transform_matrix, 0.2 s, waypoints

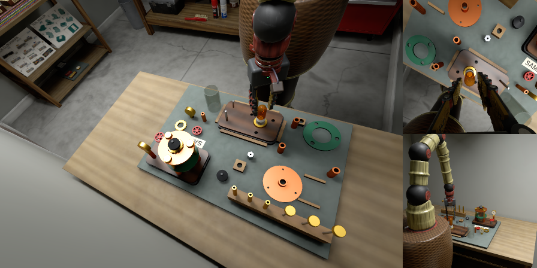R 415 205 145, 0 1 -100, 82 -58 0, 40. Base. Camera 753 421 668, -22 -47 -85, -72 67 -19
matrix: 0.578 0.816 0.001 0.415 0.816 -0.578 0.007 0.205 0.006 -0.003 -1.000 0.145; gripper: 0.040
base: 0.000 0.000 0.000

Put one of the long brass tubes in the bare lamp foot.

matrix: 0.574 0.819 -0.001 0.455 0.819 -0.573 0.006 0.222 0.005 -0.005 -1.000 0.215
base: 0.000 0.001 0.000
